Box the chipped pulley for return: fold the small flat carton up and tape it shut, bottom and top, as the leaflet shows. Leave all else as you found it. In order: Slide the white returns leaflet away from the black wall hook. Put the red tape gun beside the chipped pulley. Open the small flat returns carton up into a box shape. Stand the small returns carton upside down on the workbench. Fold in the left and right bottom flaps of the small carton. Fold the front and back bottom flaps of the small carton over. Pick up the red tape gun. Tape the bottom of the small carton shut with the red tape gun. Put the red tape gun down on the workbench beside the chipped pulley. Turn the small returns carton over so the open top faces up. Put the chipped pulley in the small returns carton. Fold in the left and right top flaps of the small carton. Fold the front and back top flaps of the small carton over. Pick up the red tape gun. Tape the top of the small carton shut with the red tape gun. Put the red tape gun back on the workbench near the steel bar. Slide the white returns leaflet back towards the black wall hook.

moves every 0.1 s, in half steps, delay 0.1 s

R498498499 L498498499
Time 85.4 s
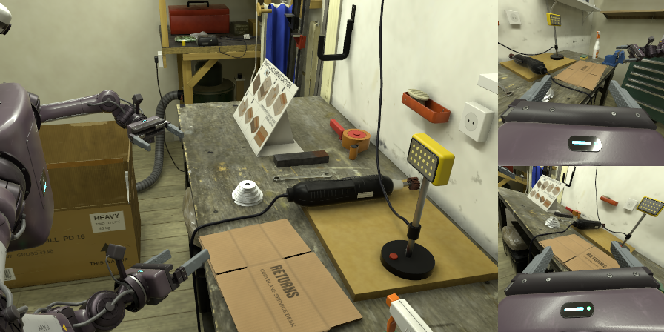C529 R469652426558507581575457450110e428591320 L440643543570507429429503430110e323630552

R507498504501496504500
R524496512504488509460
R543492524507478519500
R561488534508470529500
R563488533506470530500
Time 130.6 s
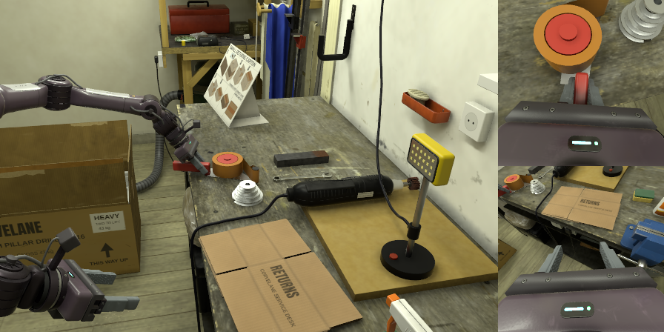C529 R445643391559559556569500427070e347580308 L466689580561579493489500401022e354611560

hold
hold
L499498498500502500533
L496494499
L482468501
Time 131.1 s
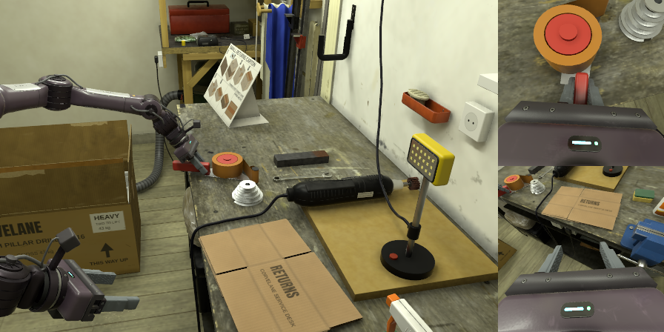C529 R445644391559559556569500427070e347580308 L465689580561579493488500401022e355611560

R502500499 L465440501
R527508507502504501500 L462418504
R557520514503508505500 L462418498500498500540
R581528518504512509500 L478428473500496500540
R590530520505514511500 L493444444499496498540
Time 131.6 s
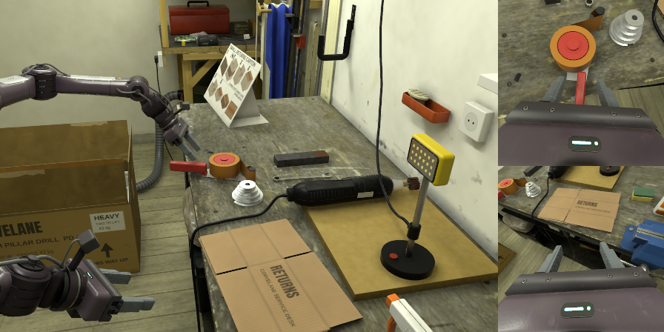C529 R456647394559560554565505424070e361588307 L457669579562579494490500400075e342603564

R588528520507516511500 L510470421501492496535
R584528521507516511500 L519494406501486496500
R584528519507518511500 L523506399500484494500
R586526521507518511500 L525506400500486494500
R584526521505518511500 L526508402500486494500
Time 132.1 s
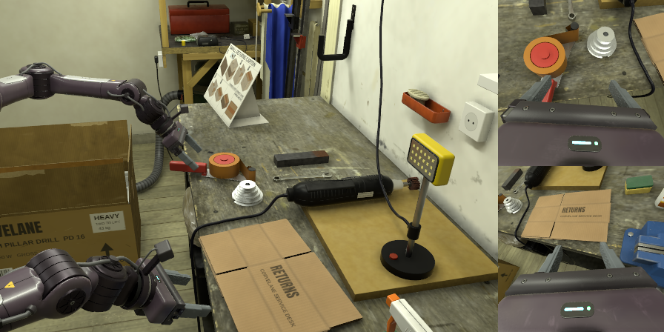C529 R481656400560563549551517416070e385604314 L462667554565576502502501400110e343605564

R584528521505518511500e575538550 L526508402500486492500e546514486
R586528521506518509500 L526508402500486492500
R586526521506516509500 L526506402500486492500
R584526519506516507500 L524508403500486492500
R579524518505514505500 L523506407500486494500
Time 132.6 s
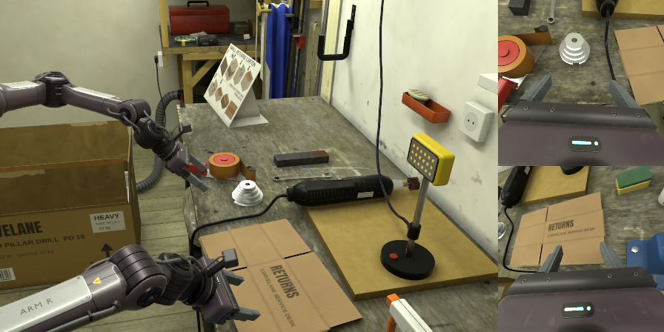C529 R503663406561566544537526411070e400612326 L470669530570571511514501401110e353609561

R562520515 L518504425501490496500
R542510510500502500500 L512502445
R519502503 L503500472
L498498492
hold
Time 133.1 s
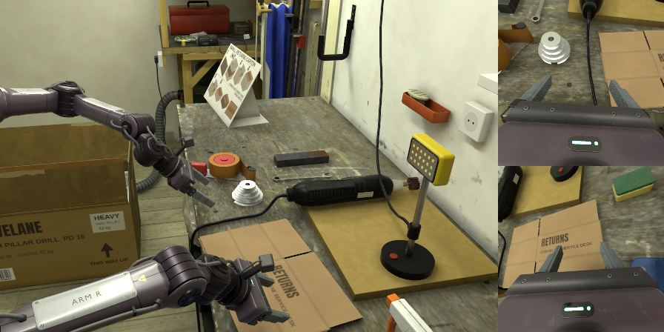C529 R516668409561566543533528410070e410616338 L474670515571569515520501402110e365614554

hold
hold
hold
R501498502 L498500501
hold
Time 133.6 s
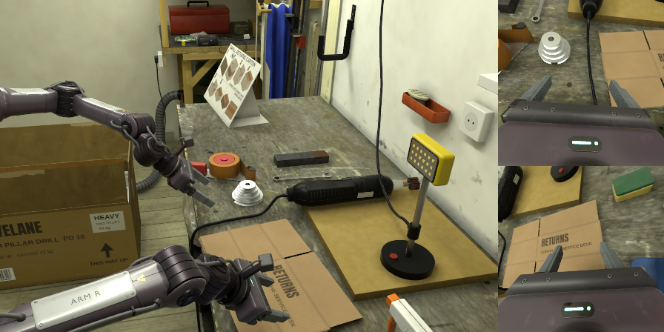C529 R516668409562566543533528410070e410616338 L474670515571569515520501402110e365614554

R498498501 L497500503
hold
L498500501
hold
R502506499 L506506500
R510520499 L522516505
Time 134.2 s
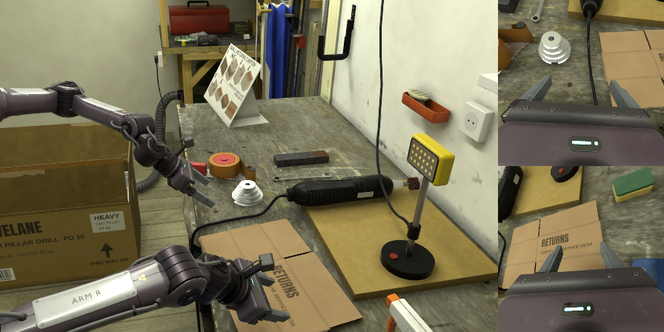C529 R517668409562566543533528410070e410616339 L474671515571569515520501402110e365614554

R522538498 L541534508499500498500
R531558498 L558554509
R527562499 L550562510
R512552499 L524556506
R499530498 L502536501
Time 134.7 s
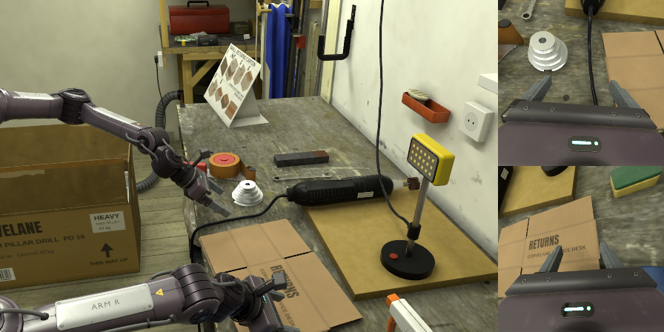C529 R523680409561566543533528410070e413620345 L486682517571569515520500402110e371618548

R494508500 L496512499
R494498500
hold
L498502501
L498504501
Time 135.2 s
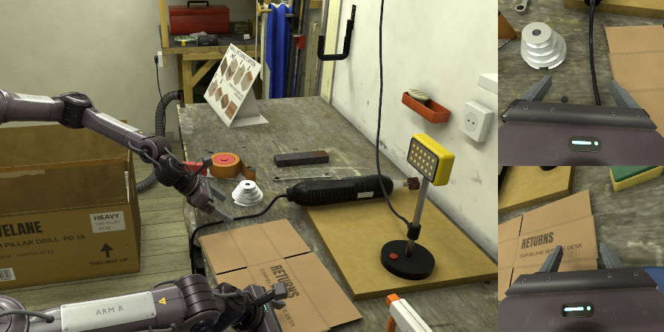C529 R523684409562566543533528410070e413622347 L486687517571569515520500402110e372620547

L498506501
L498506501
L496508501
L496510501
L498510501
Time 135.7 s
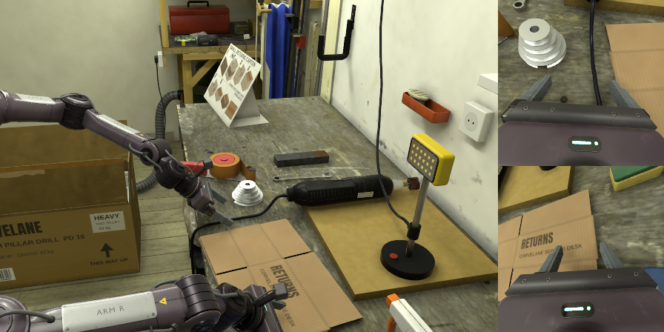C529 R523684409562566543533528410070e413622347 L486690517571569515520500402110e372621547

L498508501
L498510499
L498514501
L498498501
hold
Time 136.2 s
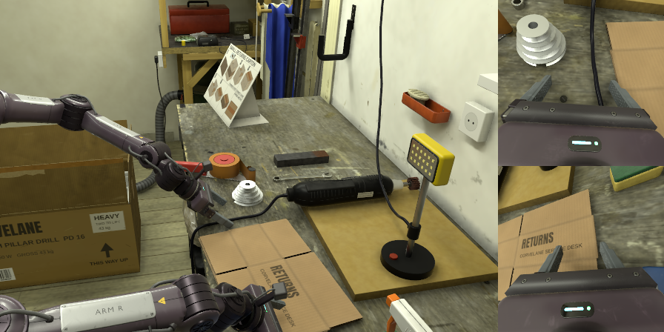C529 R523684409562566543533528410070e413622347 L486691517572568515520500402110e372621546

hold
hold
hold
hold
R495508503 L500498492
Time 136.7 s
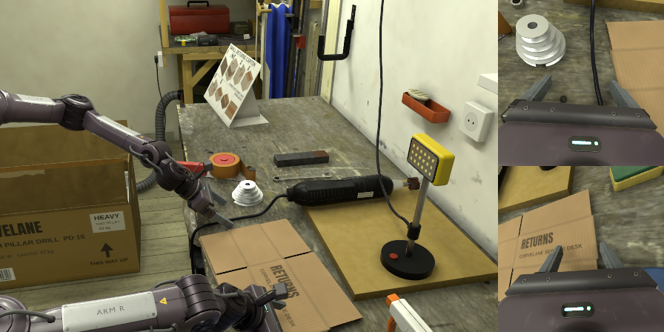C529 R523684409562566543533528410070e413622347 L487691517571569515520500402110e372621546

R492518508 L502496485
R490516511 L504496484
R490504509499502498500 L503496487
R476496502500504500500 L494496493500504500500
R453496496501508502500 L488496493498508501500
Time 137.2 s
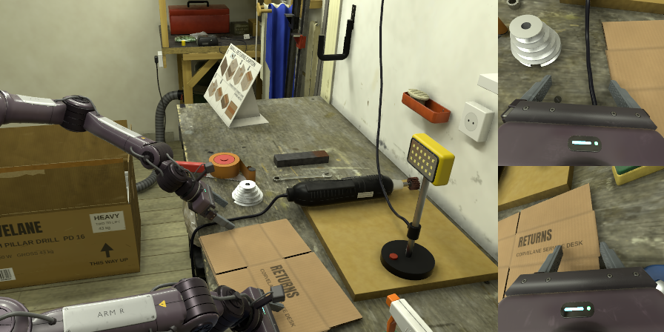C529 R522687410562566542532527409071e413623347 L487690515571569515520501402109e373621545

R431496489501512502500 L481496491499514502500
R417496485501514502500 L478498487499518502500
R424496487501512502500 L480498489499516502500
R444498492501508502500 L487498489499512502500
R471498499502504501500 L494498491
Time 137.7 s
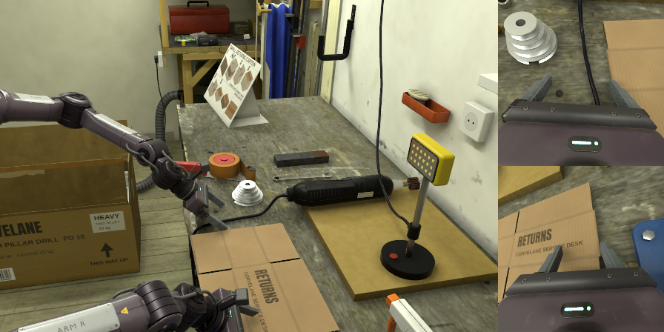C529 R504687405566568533520526406071e402623332 L483690513571570507509501400109e370620549

R489500505 L497500495498504501500
hold
hold
R498496507 L501508496
R500496508 L505516497
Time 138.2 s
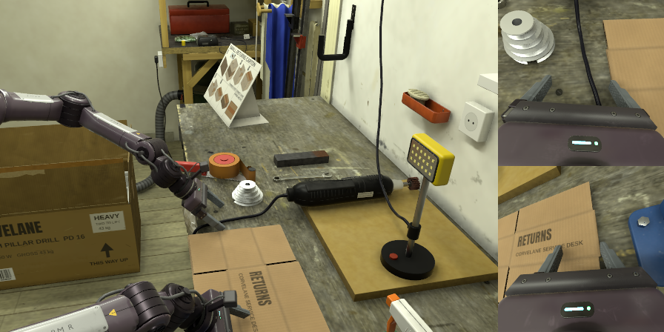C529 R502687405566568532519527405071e401623332 L483690513570571505507501400109e370620549

R498496517 L502518493500502500500
R496498526 L504518491
R497498534 L503518487
R496498540 L504518484
R493496545504496501506 L506518482
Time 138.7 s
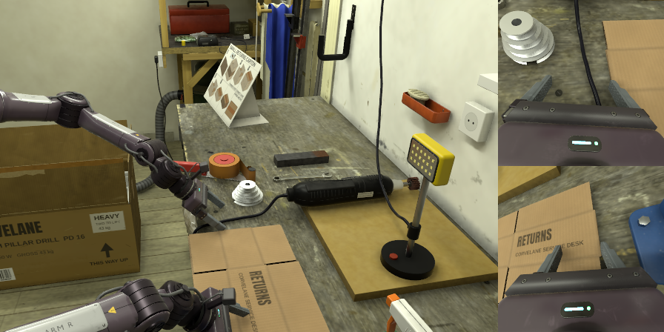C529 R502687406567568530517525405073e402623333 L483691513571570505506500400108e370620548

R490494548
R490492548 L505518480
R490492548
R490488548
R488482549
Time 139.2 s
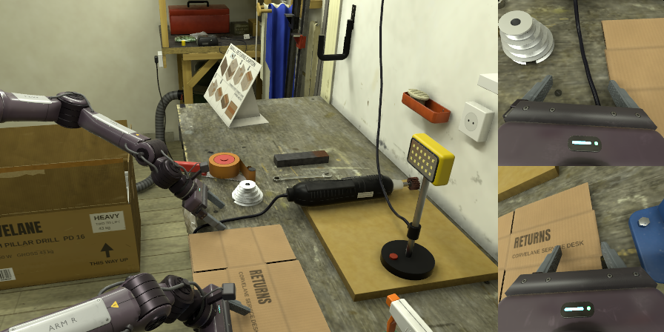C529 R502687406567569527515522404075e403623334 L483691513571570505506500400106e370620548

R491476544 L506516482
R492470539 L504516484
R493466535 L505514486
R492466533 L505512488
R492468531 L504510491
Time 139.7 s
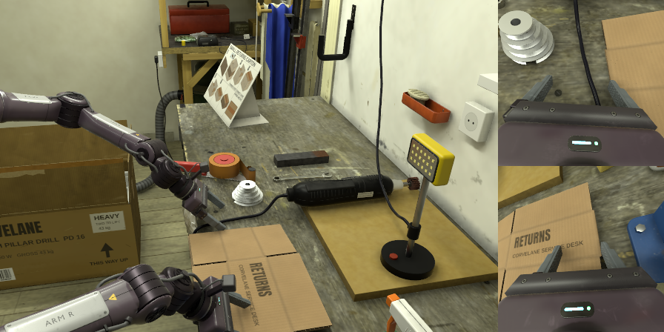C529 R502680407567568528516524404073e403621333 L483691513571570505506500400107e370620548

R492468531 L502508493
R493470529
R493474527 L501506489
R493484522
hold
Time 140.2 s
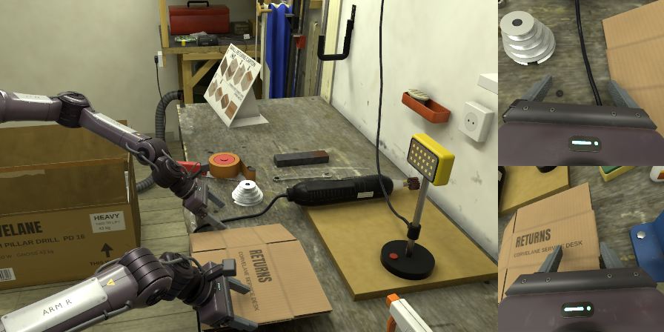C529 R502672409567568530518525405071e404619332 L483691514571571505506500400108e370620548

hold
R492482525 L502504491
R490464534
R487446547 L500502492
R486436557 L498500492
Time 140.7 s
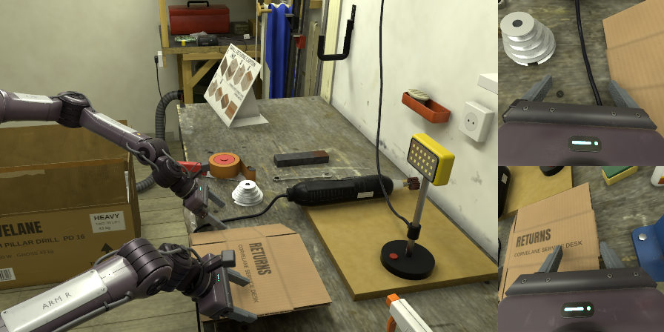C529 R501667412567568531518526405071e405618333 L484691514571571505506500400108e370620548

R483436569
R483442571502498501514
R482450575 L498500492
R483456577
R484466572
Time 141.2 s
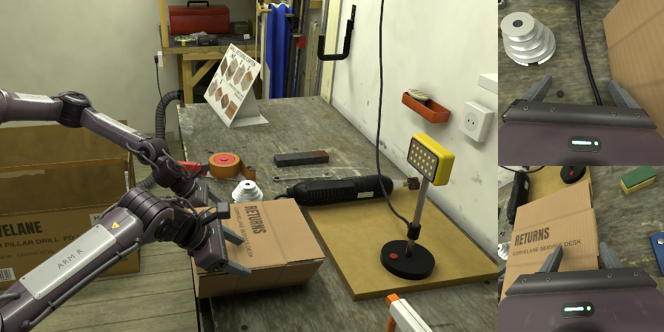C529 R498653427566568532519527405070e412616341 L484691514571571505506500400109e370620548

R485478562502500499503
R488496542502500499487
R490510525
R493514514
R494512510 L499498496
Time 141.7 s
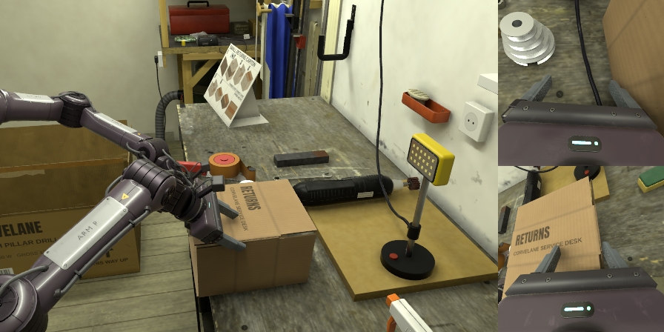C529 R496649441566568532518527406072e417616351 L484691514571571505506500400109e370620548

R496512509 L497490505
R496512509 L492480517
R494510510 L480468534
R493510514 L464464543
R491510527 L443474525
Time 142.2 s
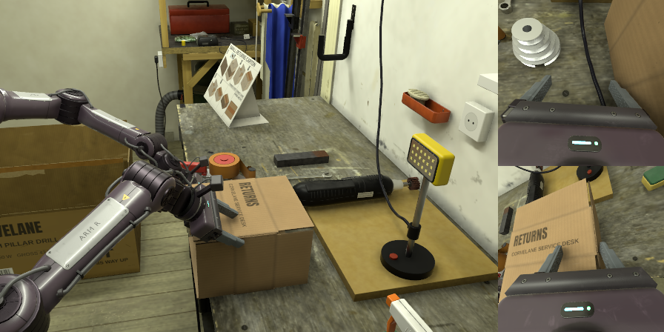C529 R495649444567567533519529406070e418617352 L482687517571571504506500400110e367618551

R489512538 L424488503
R487516551 L416496493
R486520557 L415496491
R487528559 L416496489
R486534557 L416496489
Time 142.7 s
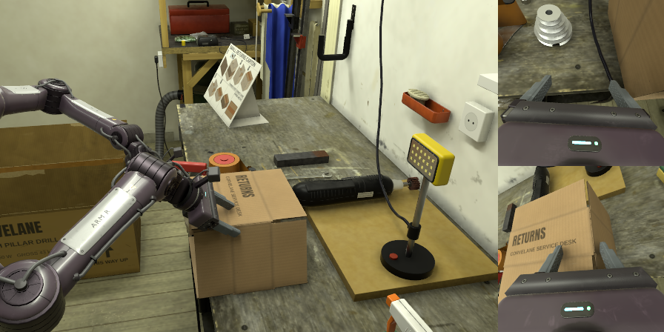C529 R493651456566567534519528406070e421618362 L462683520571570504506500400110e351613560

R486542549 L421494490
R488546542 L429494488499500498460
R491544529 L459486480501498489500
R494534516 L488480472503496481500
R499510498 L502472462505494472500
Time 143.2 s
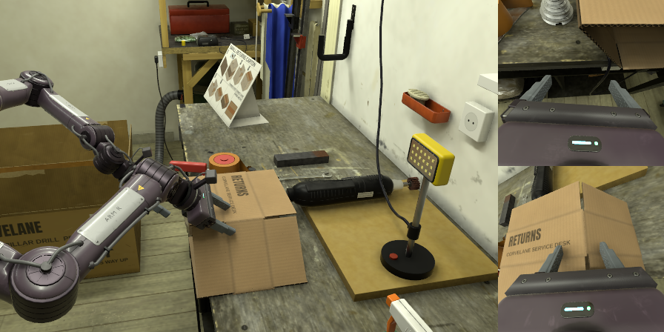C529 R490662470567567533519528406070e421622372 L443680516575566506507500400110e337610564

R499492490 L505466457505494465500
R505468478 L504466460505494465500e522530490
R506446467e507476486 L501466463503494466500e535542483
R506442453 L499462459505494464500e540564471
R507448440 L497462455507494463500e549578458
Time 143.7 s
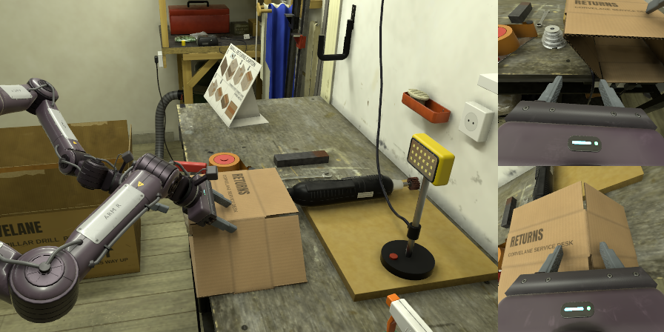C529 R491654465566568533519528406069e422618368 L444672506590542512513501401070e342620560

R510462429 L497462455507492463500
R513476424 L499460457504492462500
R515486424 L499466463504494468500e528566449
R512494427 L499474471504494474500e512554460
R501480434 L498484484504496484500
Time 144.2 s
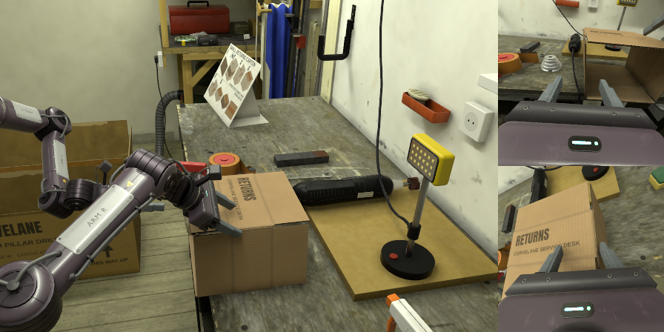C529 R495647446566568533519528406069e419615353 L444663495598512518519500402070e351638548

R489458443 L496492493502498493500
R464460458499500496500
R432480470499500488500
R417492476496502478500
R417494476496504470500
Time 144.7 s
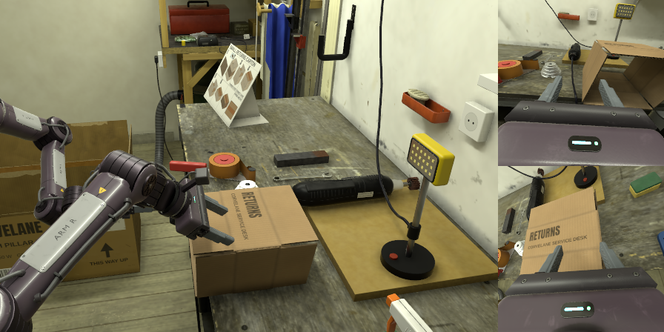C529 R485640433570563532520526406069e411614339 L444661494598507520520500402070e352640546

R420496478496502468500
R422496479496502468500
R440500485497502474500
R463506487498502484500
R479510491499502488500e481478476
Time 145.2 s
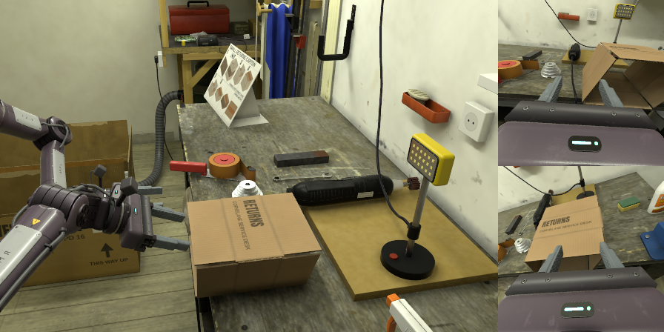C529 R467640428585544529524517404069e401614328 L444661494598507520520500402070e352640547

R482510496499500490500
R482508494499500490500
R481506497499500490500
R481506491499502490500
R488514487499502490500
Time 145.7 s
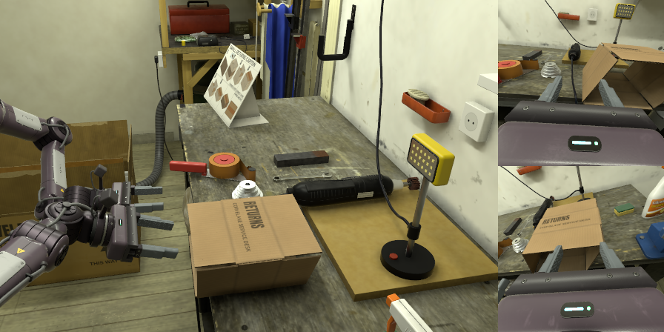C529 R461643426589536528525513404069e399608324 L444661494598507520520500402070e352640547

R496522486499502488500
R501524487498504486500e540514543
R501524487496504486500e531530539
R497526488496504486500e521538534
R497528488498504486500e512546530
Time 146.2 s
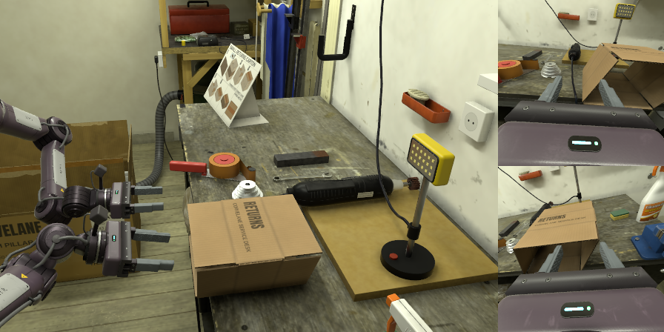C529 R461649423593528525524509403069e405610330 L444661494598507520520500402070e352640546

R500540485497504482500e499562527
R504550482496506476500e481582522 L498498501
R504548482496506476500e464584512
R500540484497506480500e460570504
R497524488499504488500e472544503
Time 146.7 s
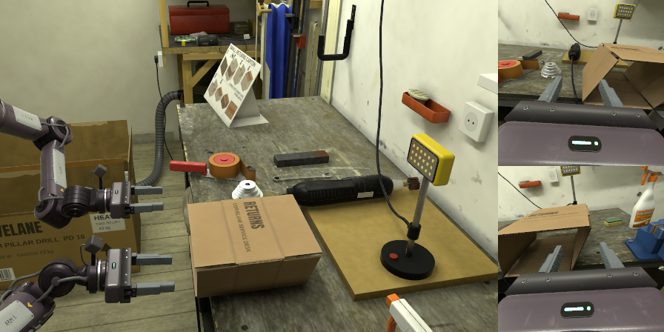C529 R462660419597512521521502402069e402627336 L444661494598507520520500402070e352640547

R497508497e490516501
R500500500
hold
hold
R502500501 L503500489
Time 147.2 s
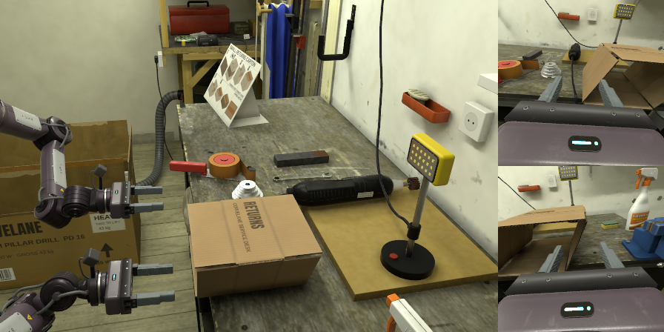C529 R462664417598507519519500402069e399633336 L444661494598507520520500402070e352640547

R510500506500500500475e499506502 L510504475e501524479
R525500510e495510503 L523508455500502500500e498546459
R542500512e497510505 L537510436500502500475e500560438
R557500512500502500500 L555510442e513548439
R563500512 L576508466
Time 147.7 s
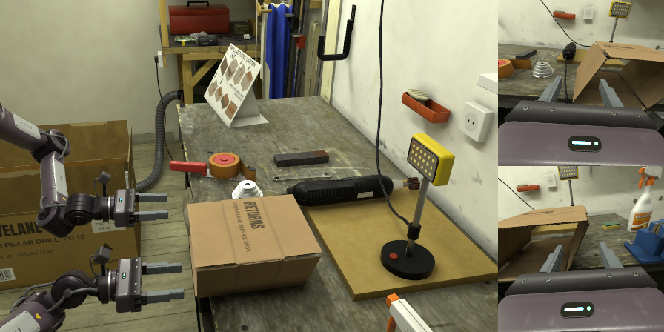C529 R470664420598507518518500402052e399635338 L451663483598507519519500402070e353651534

R563498512 L587504492500502500500
R556498510 L587500510
R540498510 L572498516
R527496507 L551496512
R513496503 L527496507
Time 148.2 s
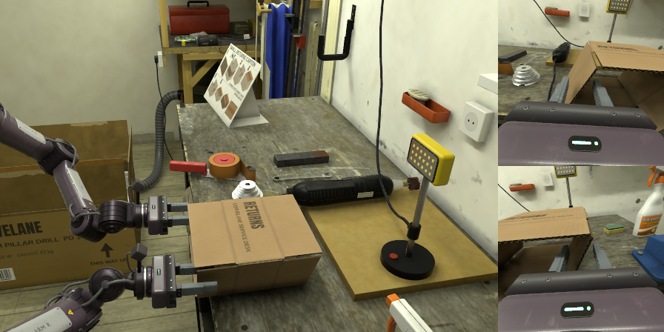C529 R484664422598507518518500402044e402634340 L472665482598507519519500402045e361650530

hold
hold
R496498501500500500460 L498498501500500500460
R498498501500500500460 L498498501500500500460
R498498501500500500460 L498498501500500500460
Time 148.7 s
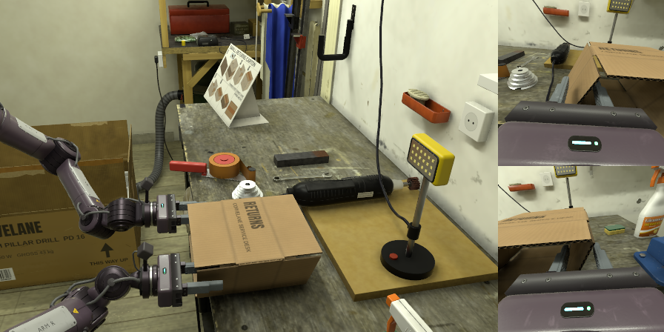C529 R486664423598507518518500402044e402633341 L475664483598507518518500402045e362650530

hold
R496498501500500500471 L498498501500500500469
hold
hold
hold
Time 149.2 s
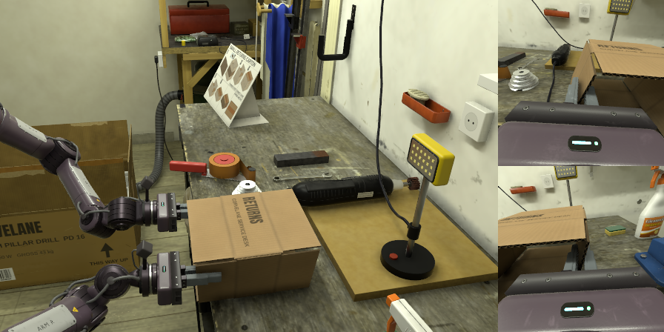C529 R486663423598506519518501402010e402633341 L475663483598506519519501402008e362649530

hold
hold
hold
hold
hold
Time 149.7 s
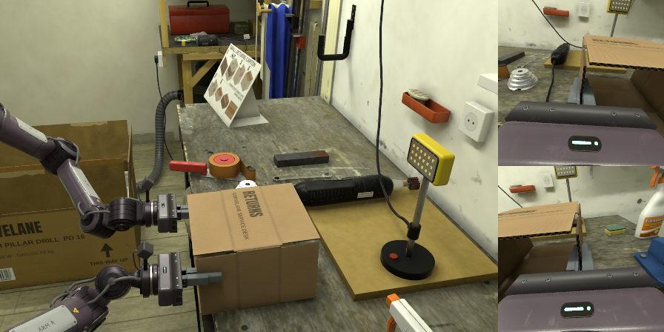C529 R486663423598507518518501402003e402633340 L475664483598507518518500402003e362649530

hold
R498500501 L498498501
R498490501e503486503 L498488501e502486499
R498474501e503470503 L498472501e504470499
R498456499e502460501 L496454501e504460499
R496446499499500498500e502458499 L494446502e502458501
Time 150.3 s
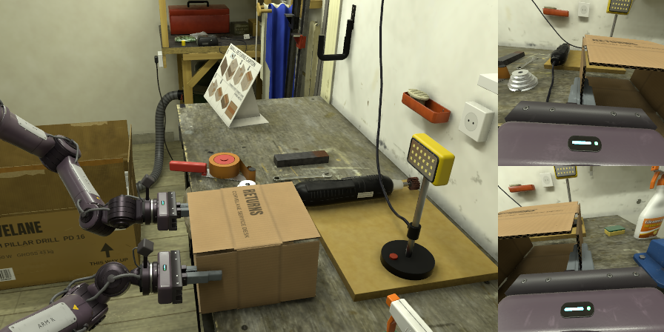C529 R487660423598508518518500402003e403628340 L476660483598508518518500402003e362644530

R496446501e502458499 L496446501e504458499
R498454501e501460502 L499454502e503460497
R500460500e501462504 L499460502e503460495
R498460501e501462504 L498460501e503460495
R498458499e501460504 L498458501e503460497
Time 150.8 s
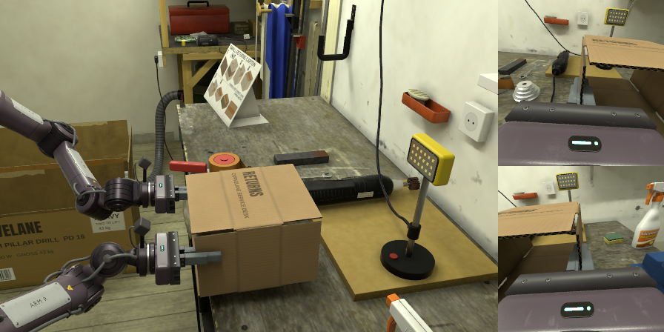C529 R487647423598507518518500402003e403616340 L475647483598508518518500402003e362633531

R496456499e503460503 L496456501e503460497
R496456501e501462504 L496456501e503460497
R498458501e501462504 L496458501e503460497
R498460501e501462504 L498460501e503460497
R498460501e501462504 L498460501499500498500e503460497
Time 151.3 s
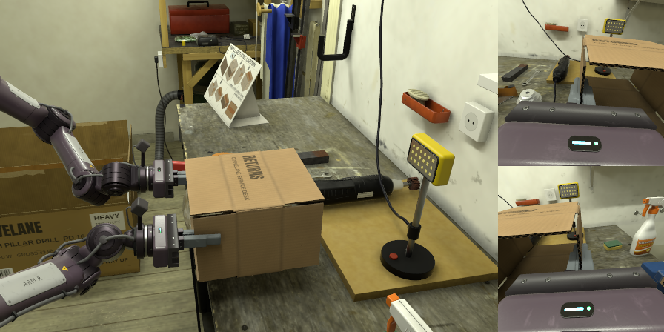C529 R486636423598507518518500402003e403605340 L475636483598508518518500402003e363621531

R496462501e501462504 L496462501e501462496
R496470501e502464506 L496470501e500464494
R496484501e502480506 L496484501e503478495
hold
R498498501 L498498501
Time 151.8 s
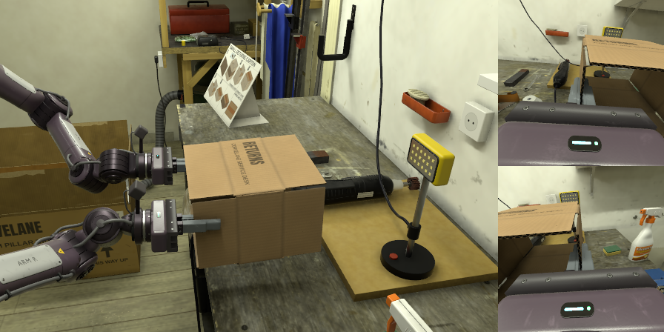C529 R486629423598507518518500402003e403598341 L475629483598507518518500402003e362614530

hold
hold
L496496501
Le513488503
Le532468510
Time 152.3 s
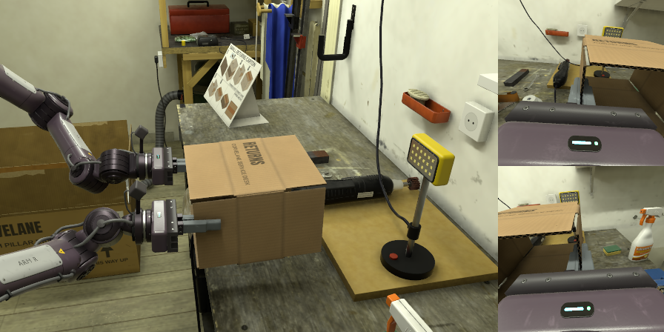C529 R487629423598507518518500402003e403598341 L475629483598507518518500402003e362614530

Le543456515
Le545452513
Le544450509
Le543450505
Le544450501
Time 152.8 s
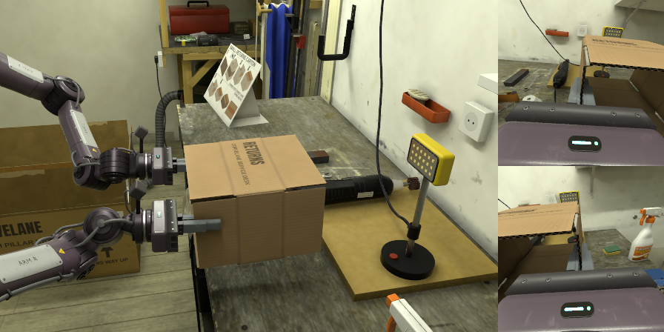C529 R487629423598507518518500402003e403598341 L475629483598507518518500402003e375600534

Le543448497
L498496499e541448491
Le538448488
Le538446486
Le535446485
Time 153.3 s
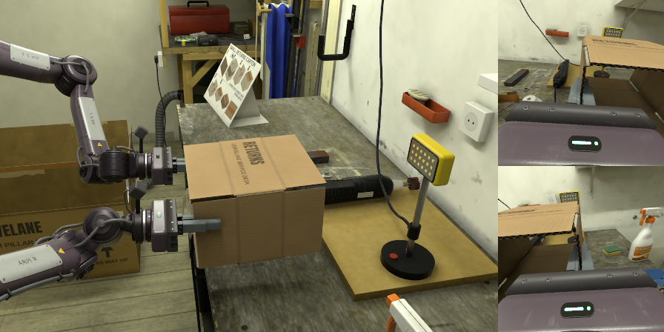C529 R487629423598507518518500402003e403598341 L475629483598507518518500402003e383588533

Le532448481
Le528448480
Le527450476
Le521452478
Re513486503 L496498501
